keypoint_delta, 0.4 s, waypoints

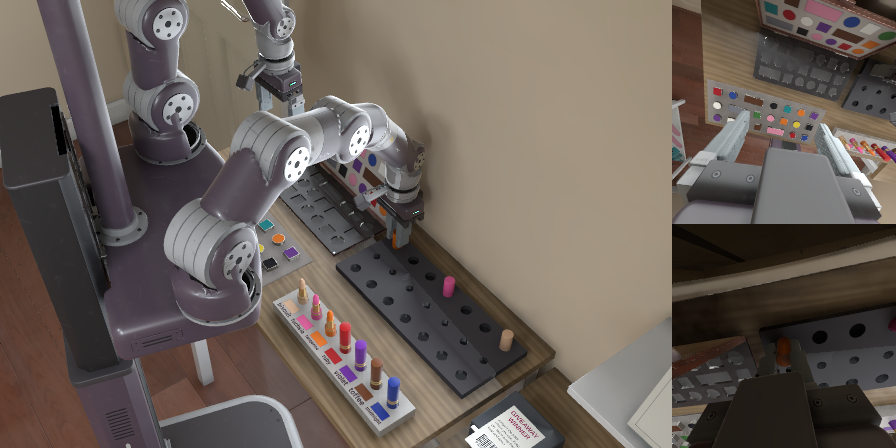R 121 1216 1176, -1 100 -1, 57 0 -82, 20. L -118 1007 1311, 1 100 0, 64 0 -77, 94. Base. Camera 1260, 0 71 71, 100 1 0

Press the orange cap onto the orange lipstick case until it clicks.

R491462484511501484488501517 L500500500500500500500500500 B500500500
